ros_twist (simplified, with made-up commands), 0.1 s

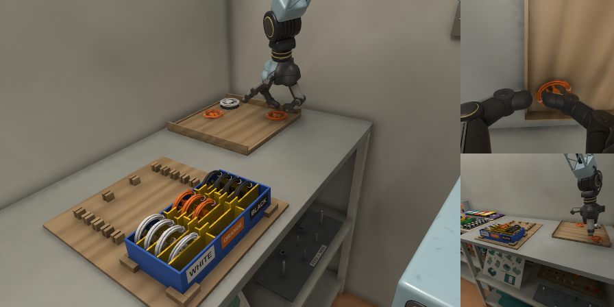R 731 -377 928, 10 -17 -98, 99 11 8, 13, tips 0 -19 158, 30 125 157, 0 17 160, -30 124 157. Base. Camera 136 476 1339, 62 -62 -49, -73 -68 -5

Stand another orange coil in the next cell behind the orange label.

twist: {linear: {x: 0.040, y: -0.104, z: -0.026}, angular: {x: -0.07, y: 0.04, z: 0.00}}
gripper: {position: 0.013}
thumb: {thumb_x: 0.000, thumb_y: 0.000, thumb_z: 0.000}
index: {index_x: 0.000, index_y: 0.000, index_z: 0.000}
middle: {middle_x: 0.000, middle_y: 0.000, middle_z: 0.000}
ring: {ring_x: 0.000, ring_y: 0.000, ring_z: 0.000}
cmd_vel: {linear: {x: 0.000, y: 0.000}, angular: {z: 0.00}}
